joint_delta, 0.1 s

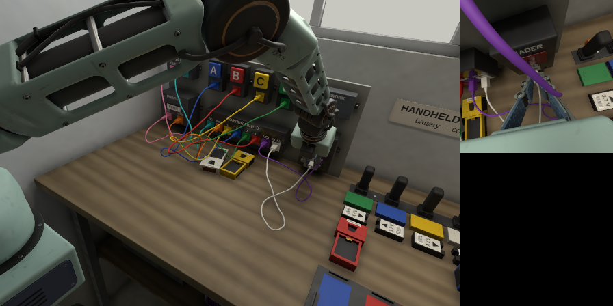R joints 48 60 34 78 -25 17 -17, 721 -267 879, 59 2 -81, 3 -100 0, 16. Torso joints 365. Base. Camera -10 -394 1307, 75 42 -52, 53 -84 8

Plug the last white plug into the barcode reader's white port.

R493508500483500507499484
